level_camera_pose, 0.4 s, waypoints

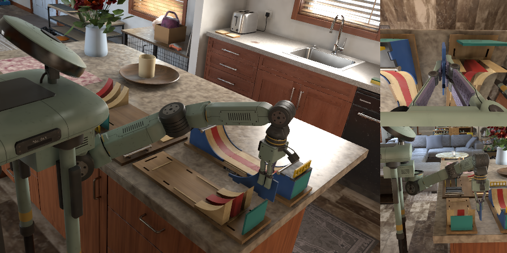R 325 711 1042, 0 100 1, -69 0 -72, 5. Base. Camera 837, 5 46 89, 99 -10 0
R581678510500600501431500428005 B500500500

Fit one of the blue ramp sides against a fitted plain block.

R582681510501600500431501428000
